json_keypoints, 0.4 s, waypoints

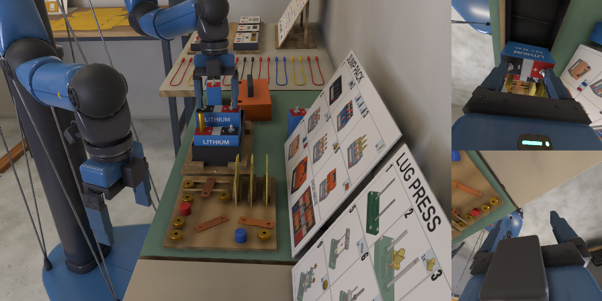R 511 -425 133, 0 0 -100, 0 -100 0, 94. L 471 12 148, 4 -9 -99, 94 33 1, 77. Base. Camera 904 -835 570, -38 77 -51, 91 42 -4
{"right": {"points": [511.5, -424.9, 253.1, 511.4, -367.9, 133.1, 511.4, -481.9, 133.1]}, "left": {"points": [466.0, 23.5, 267.5, 517.2, 28.5, 148.7, 425.4, -3.6, 147.6]}, "base": [0.0, 0.0, 0.000]}

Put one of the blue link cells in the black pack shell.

{"right": {"points": [511.1, -424.8, 253.4, 511.0, -367.8, 133.4, 511.0, -481.8, 133.4]}, "left": {"points": [465.4, 23.4, 240.2, 511.1, 26.5, 121.3, 430.4, -1.7, 120.3]}, "base": [0.4, -0.4, 0.000]}
